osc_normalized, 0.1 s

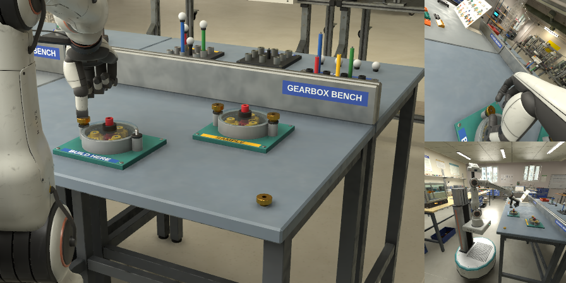R 492 325 75, 5 3 -100, 74 67 6, 22, tips 24 36 155, 24 97 157, 8 62 105, -14 57 94, -30 55 84. Base. Camera -458 -687 536, 76 53 -36, 57 -82 0

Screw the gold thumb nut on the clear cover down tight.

[0.002, -0.001, -0.025, 0.000, 0.000, 0.000, 0.68, 0.000, 0.000, 0.000, 0.000, 0.000, 0.000, 0.000, 0.000, 0.000, 0.000, 0.000, 0.000, 0.000, 0.000, 0.000, 0.000, 0.000, 0.000]
